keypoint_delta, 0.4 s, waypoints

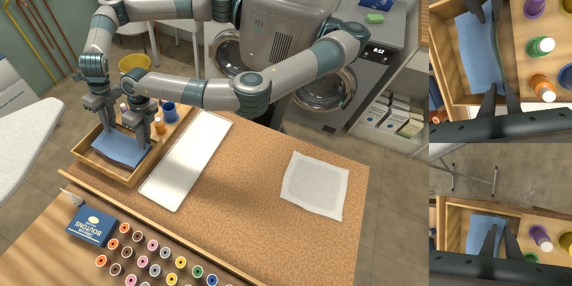R -395 725 567, -10 98 -19, 44 21 87, 20. L -249 725 493, -9 98 -19, 45 21 87, 20. Base. Camera 1585, 1 82 57, 100 -2 0

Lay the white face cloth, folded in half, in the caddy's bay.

R507427509 L508427508500500500500500500 B500500500
